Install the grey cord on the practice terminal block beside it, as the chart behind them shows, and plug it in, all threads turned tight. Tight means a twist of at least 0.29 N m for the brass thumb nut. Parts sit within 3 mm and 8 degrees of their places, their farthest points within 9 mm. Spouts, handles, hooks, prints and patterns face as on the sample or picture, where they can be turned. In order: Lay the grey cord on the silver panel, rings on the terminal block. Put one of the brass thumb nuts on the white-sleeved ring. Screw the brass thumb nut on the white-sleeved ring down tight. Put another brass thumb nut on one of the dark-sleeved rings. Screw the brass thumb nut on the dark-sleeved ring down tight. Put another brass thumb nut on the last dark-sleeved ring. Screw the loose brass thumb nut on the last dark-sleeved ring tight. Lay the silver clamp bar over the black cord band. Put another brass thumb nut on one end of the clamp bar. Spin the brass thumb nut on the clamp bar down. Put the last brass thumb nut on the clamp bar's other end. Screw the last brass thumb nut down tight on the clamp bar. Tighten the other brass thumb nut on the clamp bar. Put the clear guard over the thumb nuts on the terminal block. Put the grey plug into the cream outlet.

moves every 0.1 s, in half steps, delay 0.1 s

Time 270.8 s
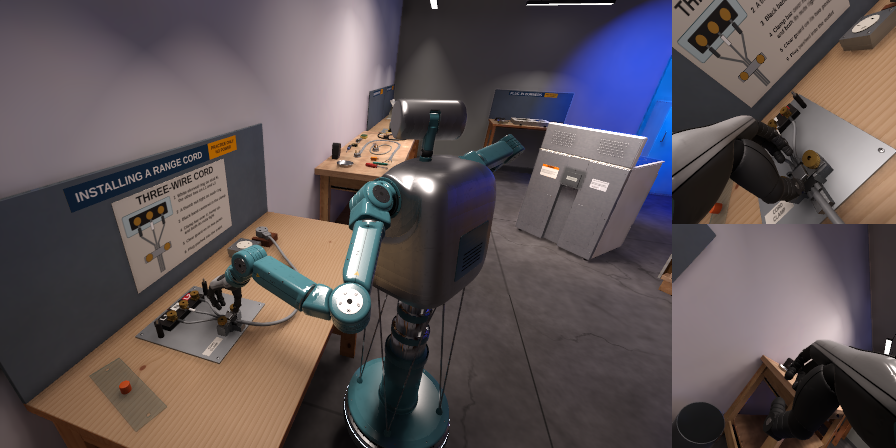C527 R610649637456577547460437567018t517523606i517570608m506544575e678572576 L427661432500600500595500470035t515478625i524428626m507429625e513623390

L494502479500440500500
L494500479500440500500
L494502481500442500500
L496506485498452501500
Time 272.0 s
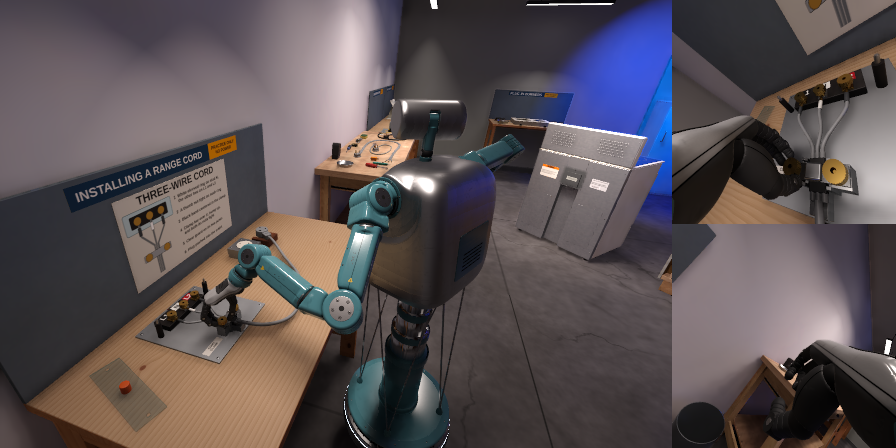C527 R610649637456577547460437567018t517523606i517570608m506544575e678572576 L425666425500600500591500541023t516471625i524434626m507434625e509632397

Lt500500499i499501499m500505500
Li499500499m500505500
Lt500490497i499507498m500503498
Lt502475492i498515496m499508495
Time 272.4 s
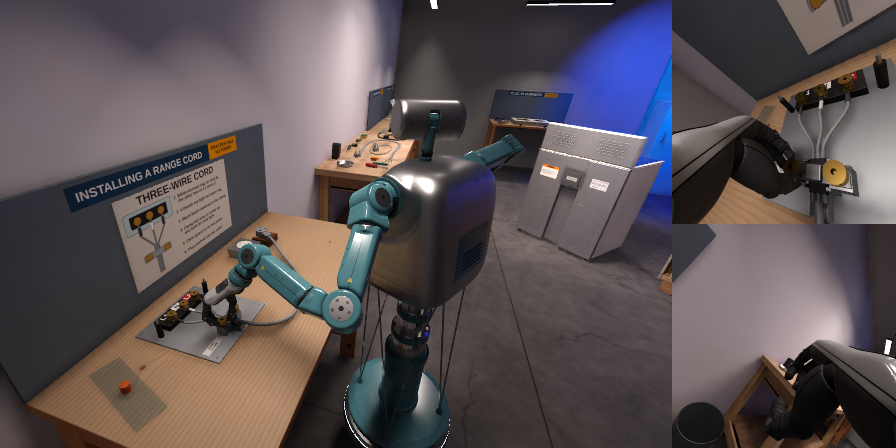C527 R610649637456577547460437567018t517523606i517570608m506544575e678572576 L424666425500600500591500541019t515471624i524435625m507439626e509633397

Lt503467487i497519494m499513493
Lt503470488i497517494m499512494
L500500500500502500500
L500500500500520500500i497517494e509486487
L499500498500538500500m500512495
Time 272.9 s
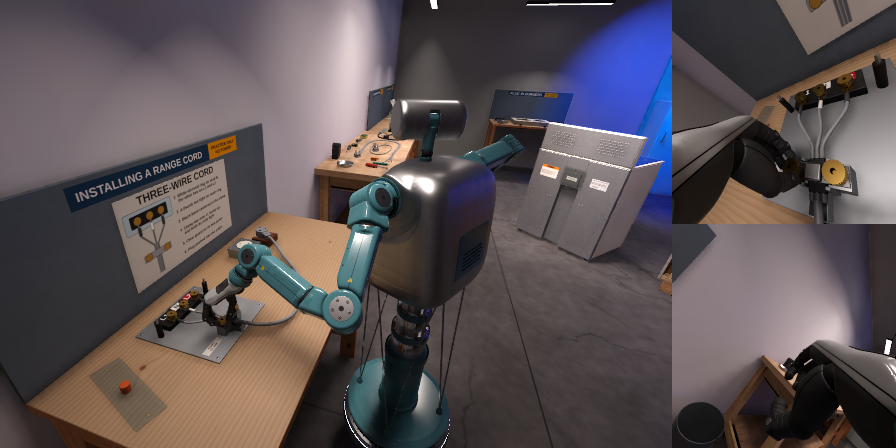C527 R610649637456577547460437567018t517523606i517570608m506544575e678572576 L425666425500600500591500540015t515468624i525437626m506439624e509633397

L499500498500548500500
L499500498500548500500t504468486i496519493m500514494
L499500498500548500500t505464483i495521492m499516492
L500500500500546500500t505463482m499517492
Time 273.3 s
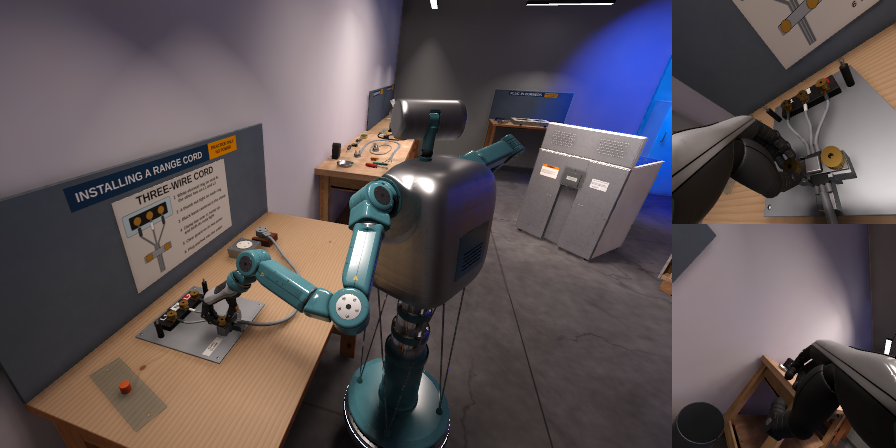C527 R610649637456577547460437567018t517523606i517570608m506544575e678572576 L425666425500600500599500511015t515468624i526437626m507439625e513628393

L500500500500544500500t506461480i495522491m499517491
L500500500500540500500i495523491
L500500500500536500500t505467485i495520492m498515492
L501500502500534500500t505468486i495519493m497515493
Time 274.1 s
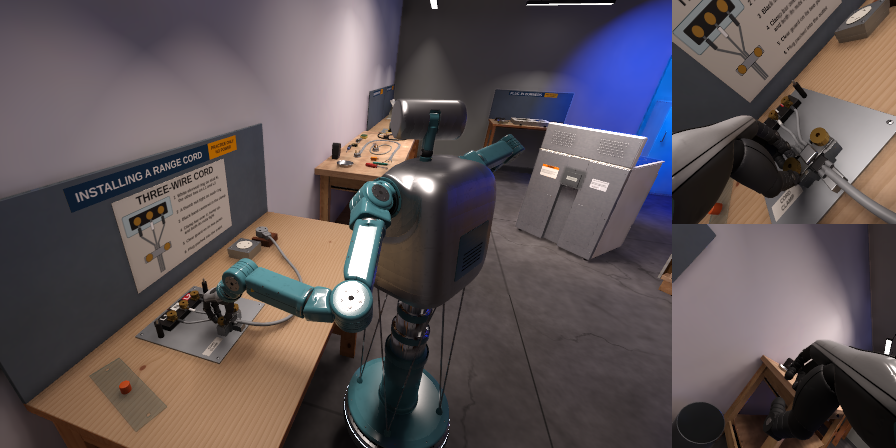C527 R610649637456577547460437567018t517523606i517570608m506544575e678572576 L424666425500600500589500455015t516467624i525437626m506439625e513619388

L500500500500532500500
L500500500500530500500
L500498500500520500500t501471488i497519493
Lt501468486i497521492m500513494
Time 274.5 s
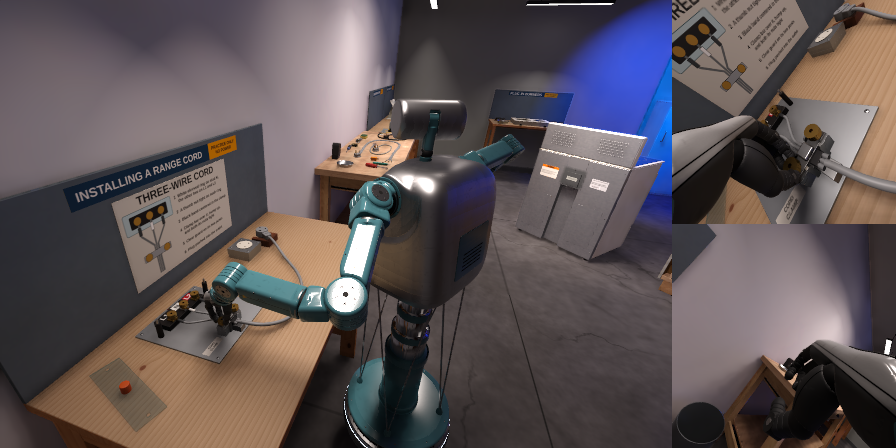C527 R610649637456577547460437567018t517523606i517570608m506544575e678572576 L424666424500600500577500436014t518467624i524436626m506440624e510617387

Lt501464483i496523491m500515493
Lt502462480i495524490m500516491
L501500502t501470487i496518493m500513494
Lt500489497i500507498m499504498
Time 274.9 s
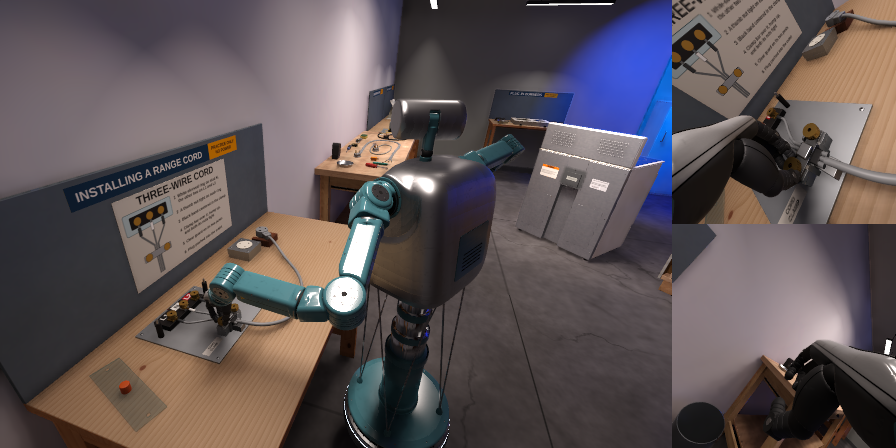C527 R610649637456577547460437567018t517523606i517570608m506544575e678572576 L424666424500600500574501433014t518467624i524436626m506440625e509617387

L502500501499498498500t500501500i501500500m499500500
Li501499500m499499500
L502500499500498500500t501501500i501499500m500498500
L502500499500498500500t501501500i501498500m500497500
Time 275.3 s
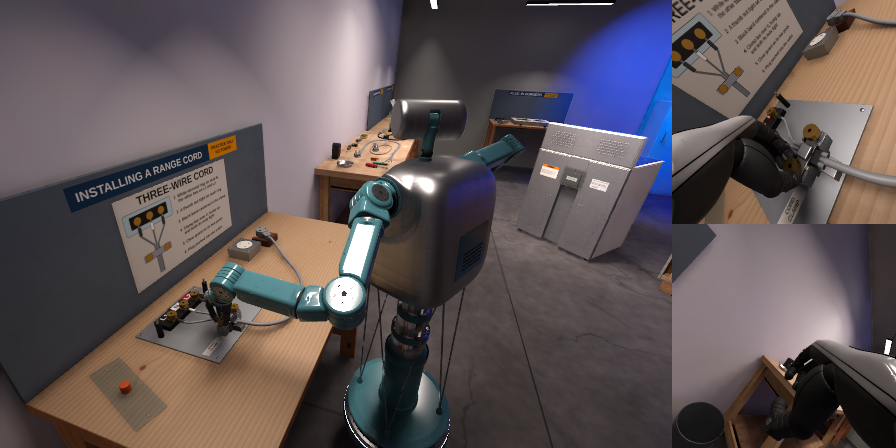C527 R610649637456577547460437567018t517523606i517570608m506544575e678572576 L424666425500600500575500434018t517470625i524434626m506438625e509617387

L502500499500490500500t500505500i500495500m500494500
L501500502500458500500t499509500i499493499m501490500e521526508
L501500504500422500500t498507500i499496499
L501500504500404500500m501497500e521548523
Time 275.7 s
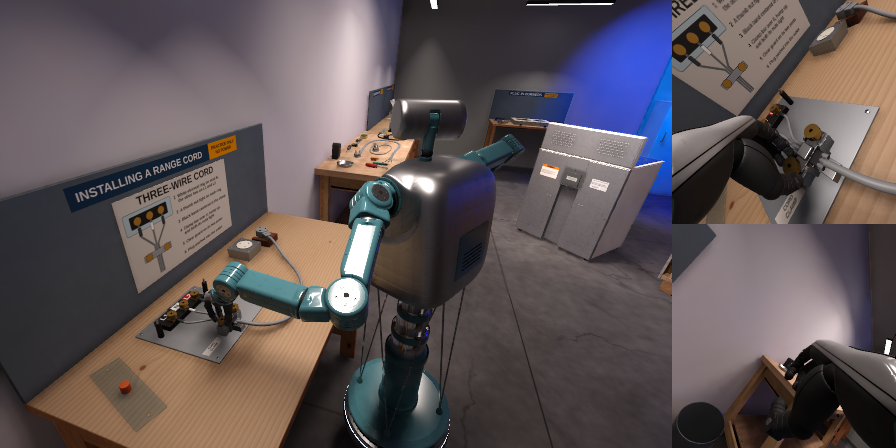C527 R610649637456577547460437567018t517523606i517570608m506544575e678572576 L424666424500600500583500444028t517474625i525430626m506432625e511619388

L501500502500398500500
L498498501500398500500t499500500m500501500
L498498501498404501500i500501500
L498500501498438501500
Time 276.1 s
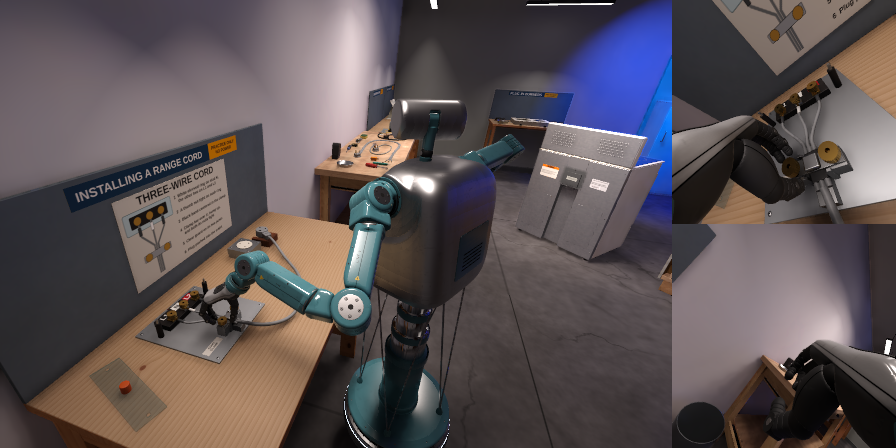C527 R610649637456577547460437567018t517523606i517570608m506544575e678572576 L425666425501600501599499512034t516478625i524428625m507429625e513630394

L498500499498474501500t500496500i500503500m500502500
L501502498500494500500t500494500i500505500m500504500
L501502498500498500500m500504500
L499500498500498500500t499495500i500505500m500504500
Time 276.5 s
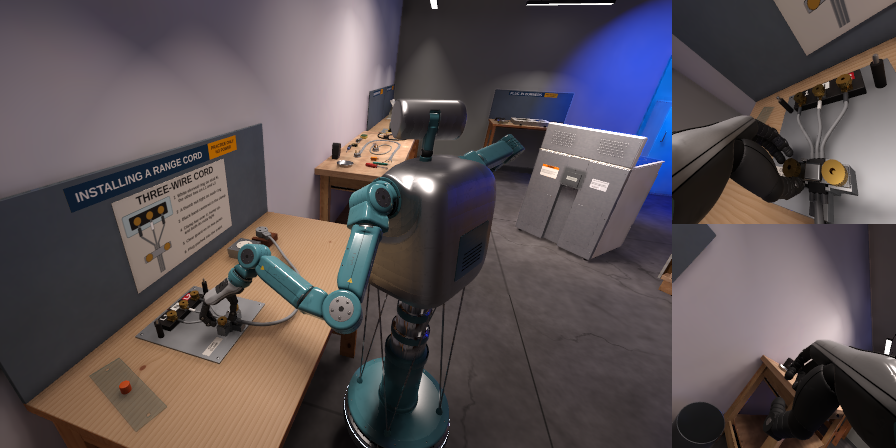C527 R610649637456577547460437567018t517523606i517570608m506544575e678572576 L425666425500600500592500540029t516475625i524431625m507431625e509633398

L500500500500498500500t499495500i500505500m500504500
L500500500t500495500i500505500m500504500
Lt500501499m500505500
Li499500499m500505500
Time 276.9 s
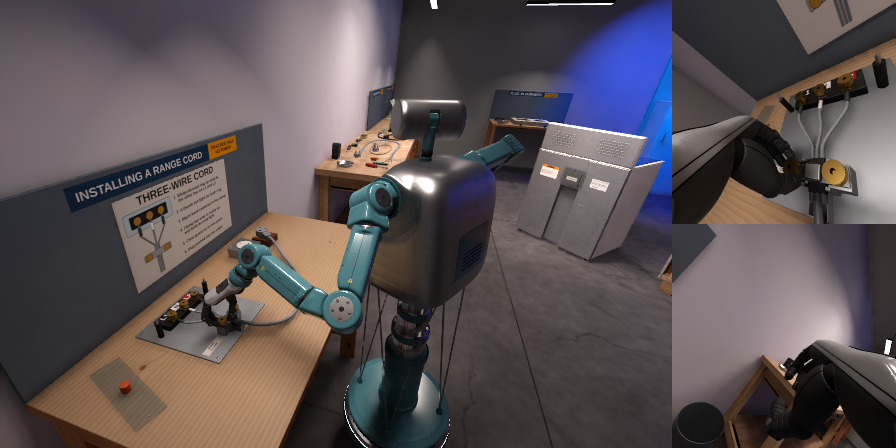C527 R610649637456577547460437567018t517523606i517570608m506544575e678572576 L425666425500600500591500541020t515470625i525436626m507436625e509633398

Lt500498499i499502499m500499500
Lt502482496i498508498m499505498
Lt503471490i498515496m499511494
Lt503470489i498516495m499513494
L500500500500502500500t504472489
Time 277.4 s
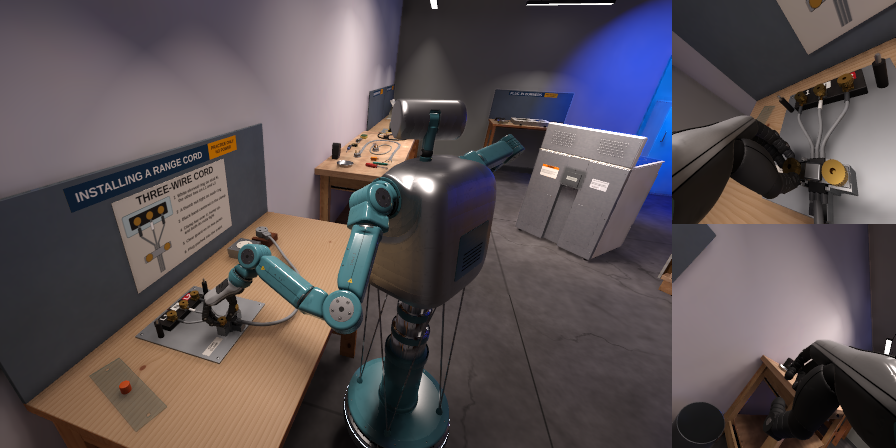C527 R610649637456577547460437567018t517523606i517570608m506544575e678572576 L425666425500600500591500541015t514468624i524437626m506438625e509633398

L500500500500520500500i497516494
L499500498500538500500
L499500498500548500500
L500500500500548500500
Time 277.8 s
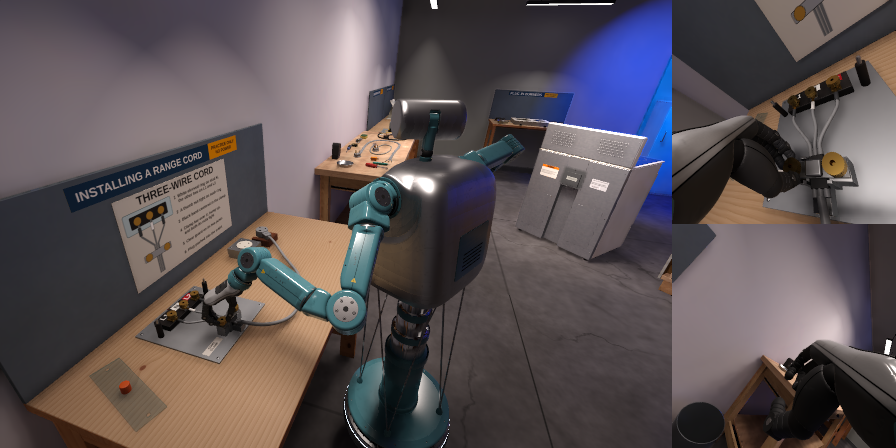C527 R610649637456577547460437567018t517523606i517570608m506544575e678572576 L425666425500600500597500524015t516468624i524437626m506440624e511632396

L500500500500548500500
L500500500500548500500
L500500500500544500500t502468486i497519493m500512495
L500500500500540500500t502465484i496521492m500513494
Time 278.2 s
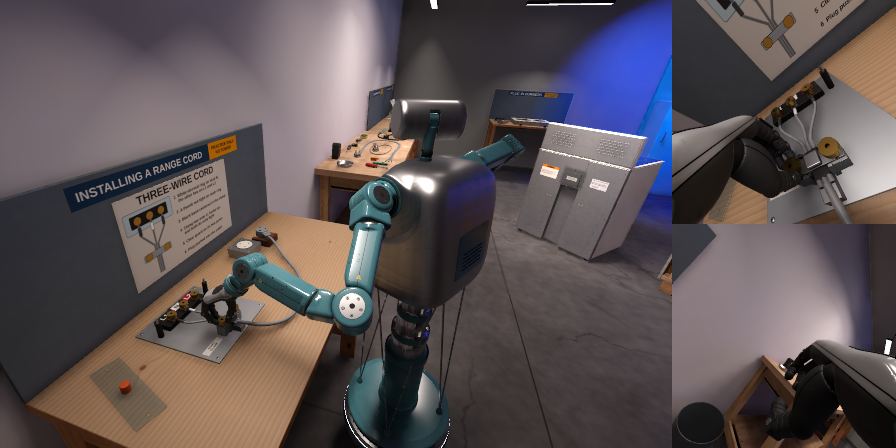C527 R610649637456577547460437567018t517523606i517570608m506544575e678572576 L424666424500600500599500489014t517468624i524437626m506440624e514627392

L500500500500538500500t503462481i496523491m500515493
L501500502500536500500m499515492
L501500502500534500500i495523490
L501500502500534500500
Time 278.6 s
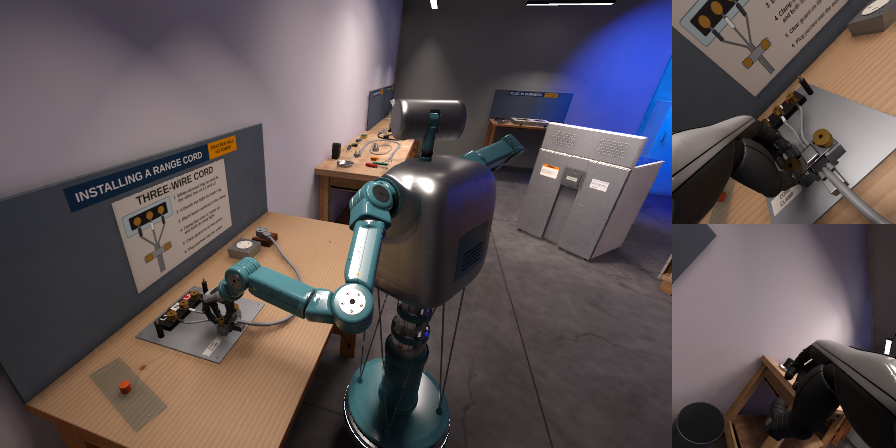C527 R610649637456577547460437567018t517523606i517570608m506544575e678572576 L424666424500600500593500464014t516467624i527437626m506440624e514622389

L500500500500534500500e487480491
L500498500500530500500
L500498500500520500500t499469486i500522492m501511495
Lt497472488i501521492m502509496
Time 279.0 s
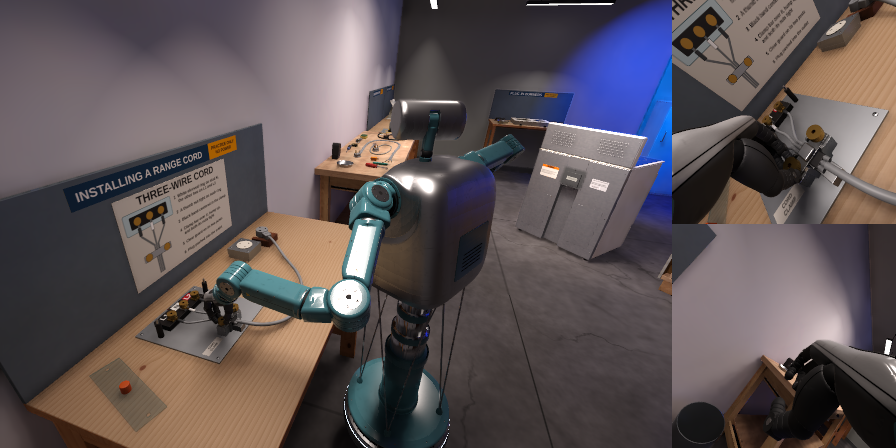C527 R610649637456577547460437567018t517523606i517570608m506544575e678572576 L424666424500600501583501444014t519467624i520435626m504441624e512619387

L501498502t497468485i500523491m501510495
Lt497465482i498524490m500513493
Lt498471487i497519493m500511495
Lt500490497i498506498m500504498
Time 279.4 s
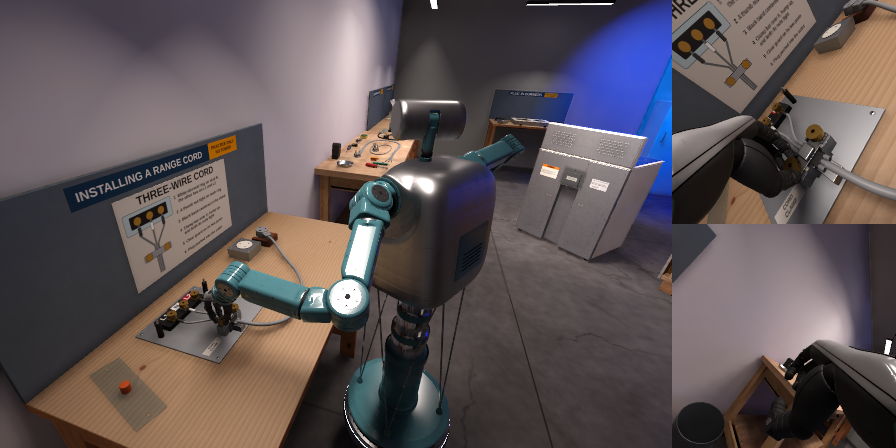C527 R610649637456577547460437567018t517523606i517570608m506544575e678572576 L424666424500600501582501443014t517467624i526437626m505440625e511619387

L501500502499498498500t502501500i499499500m501500500
Lt501501500i499498500m500499500
L502500501500498500500t501501500i499498500m500498500
L502500501500496500500t500501500i499498500m500498500
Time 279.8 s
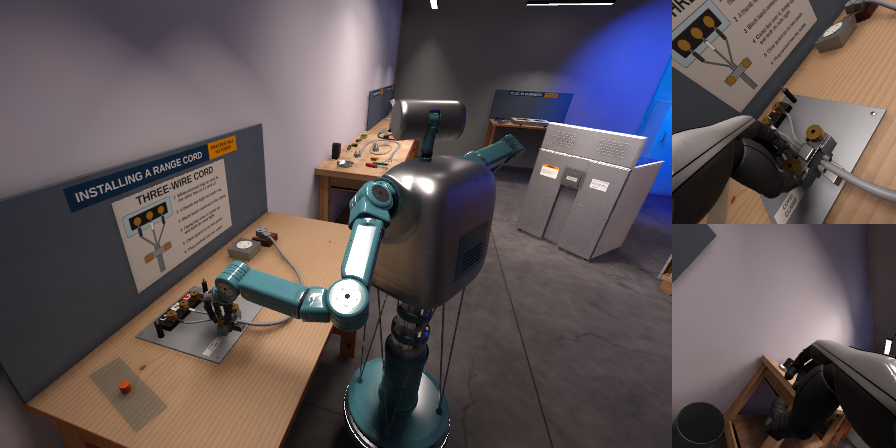C527 R610649637456577547460437567018t517523606i517570608m506544575e678572576 L424666424500600500582500443018t518470624i524434626m505439625e511619388

L500500500500490500500t500506500i500495500m500494500
L501500502500462500500t498510500i500493500m501490500
L502500501500432500500t498507500i500496500m501491500
L502500501500414500500t498503500m501495501
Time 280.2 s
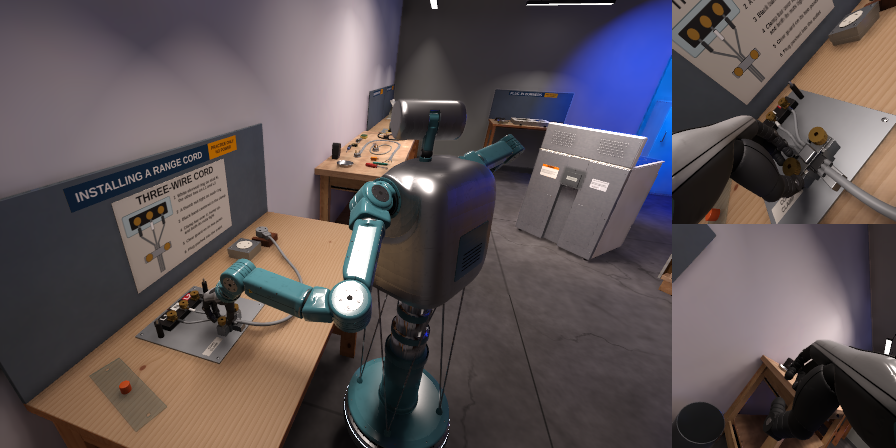C527 R610649637456577547460437567018t517523606i517570608m506544575e678572576 L424666425500600500592500460032t517477625i524428626m506431625e512620388

L501500502500410500500i500501499m500499500
L499500502500410500500
L498500501500416500500
L498500499498444501500
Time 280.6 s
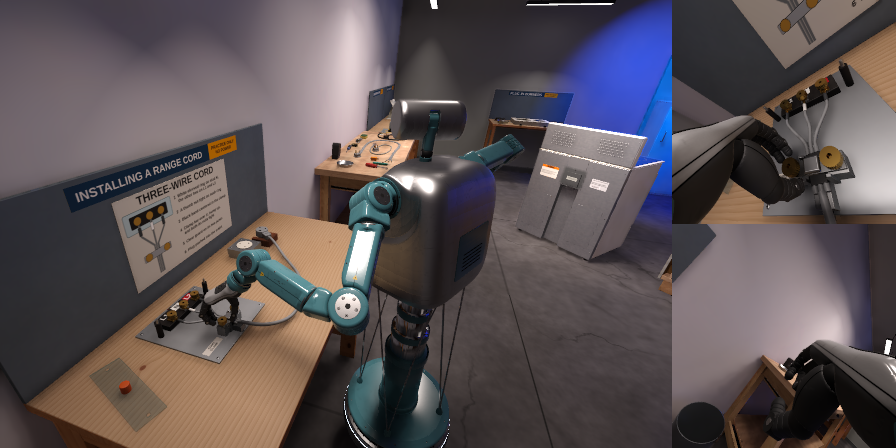C527 R610649637456577547460437567018t517523606i517570608m506544575e678572576 L425666425500600501597499523035t516478625i523429625m506428625e512628393

L498500499498476501500t499497500i500502500m500502500
L500500500500494500500t499494500i500504500m500504500
L502500499m500504500
L502500499500498500500t500495500i500504500m500505500
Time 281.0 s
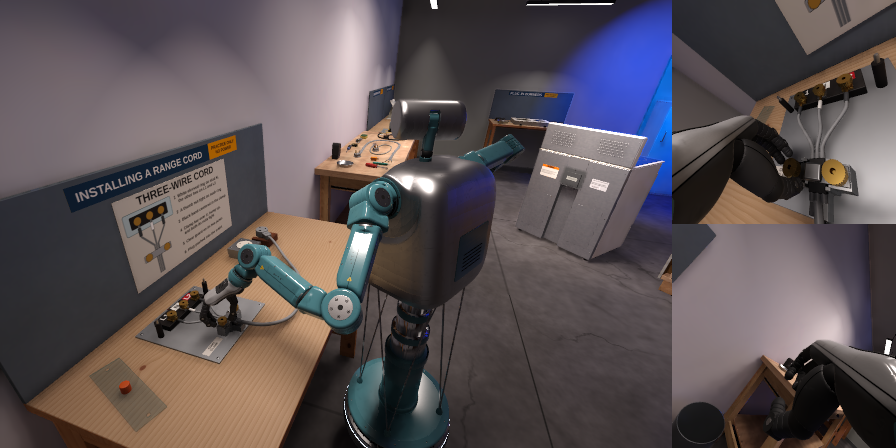C527 R610649637456577547460437567018t517523606i517570608m506544575e678572576 L424666425500600500592500540028t515474625i523431625m506431625e509631396

Lt500495500i500504500m500504500
Lt500495500m500504500
Lt500496500i500504500m500505500
Lt500501499i500499500
Lt500498499i500499500m501500500
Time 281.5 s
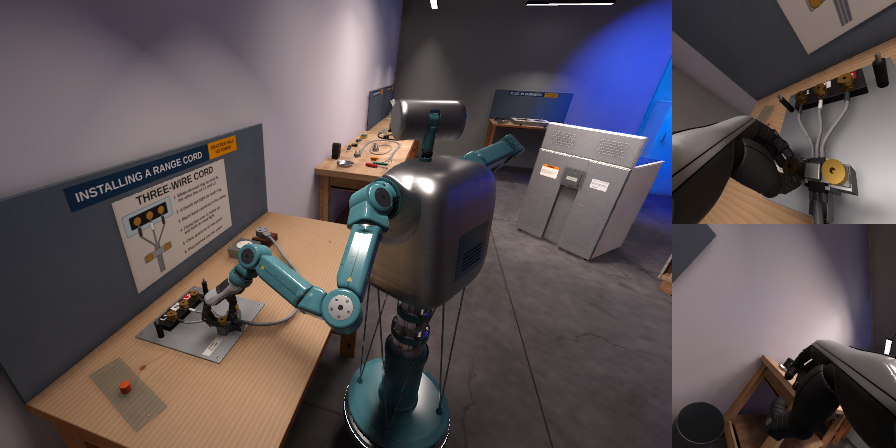C527 R610649637456577547460437567018t517523606i517570608m506544575e678572576 L425666425500600500591500541019t515470625i524435625m506437625e509631396

Lt502483495i499507498m500506497
Lt504469488i498514496m499512494
Lm499513494
L498500501500502500500i498513496
L498500499500520500500t505469487i498515495m500514494
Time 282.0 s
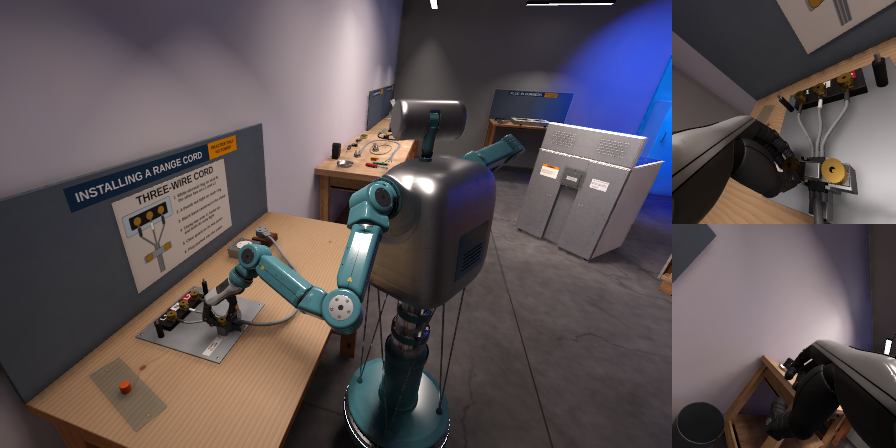C527 R610649637456577547460437567018t517523606i517570608m506544575e678572576 L425666425500600500591500541015t514467624i523436625m506438625e509631396

L498500499500538500500t505466484i498517494m499515493
L498500499500548500500t505462481i498519493m499517492
L498500501500550500500m499516492
L498500501500548500500
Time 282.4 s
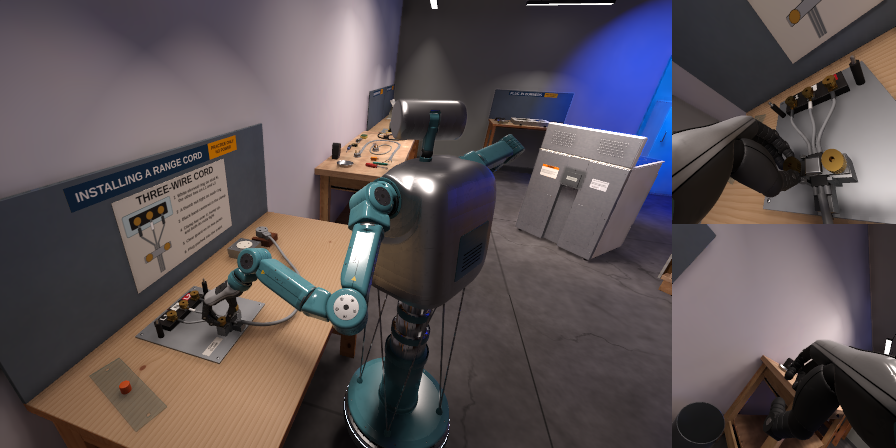C527 R610649637456577547460437567018t517523606i517570608m506544575e678572576 L425666424500600500598500520014t517467624i524436625m505440624e512629393

L499500502502548499500m500514492
L499500502502546499500
L499500502501542502500
L499498502501538502500
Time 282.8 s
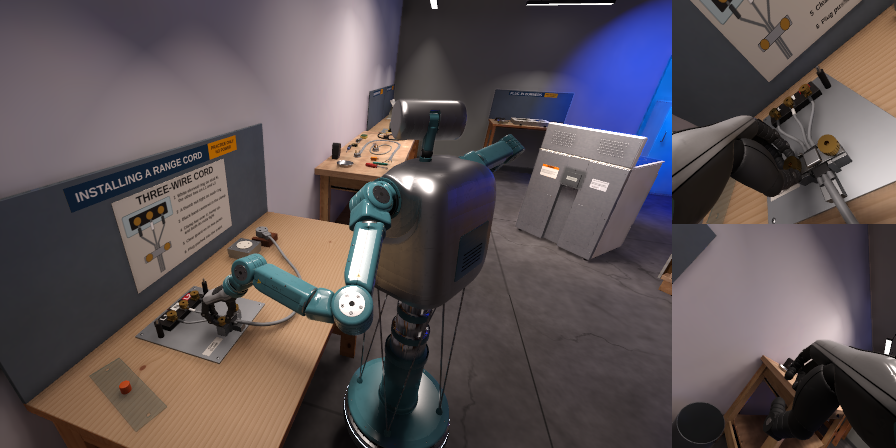C527 R610649637456577547460437567018t517523606i517570608m506544575e678572576 L425666424500600500599500486014t518467624i524436625m505441624e514624390

L499498504500536500500t500463481i496520492m500513493
L499498504500534500500e488474489
L499498504500534500500
L499498504500536500500t497463481i499522492e488496501
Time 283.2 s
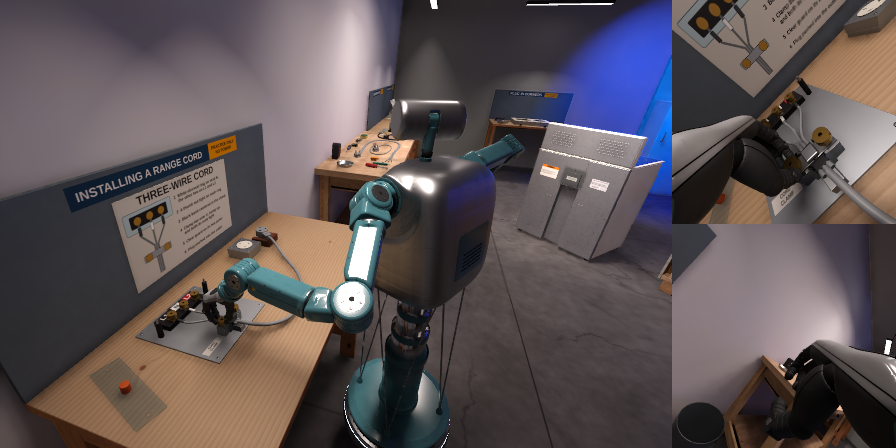C527 R610649637456577547460437567018t517523606i517570608m506544575e678572576 L424666424500600500592500461013t520466624i522435625m506441624e513619387

L500498506500534500500e488514510
L500498506502522499500
Lt495464481
hold
